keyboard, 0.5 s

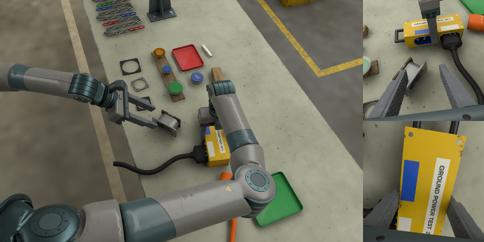R 142 1004 556, 1 100 -8, 99 0 14, 75. L -83 877 572, 70 71 10, 14 0 -99, 60. Camera 1032, 2 84 53, 100 -2 0

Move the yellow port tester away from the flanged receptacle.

R> d1 r66 x10
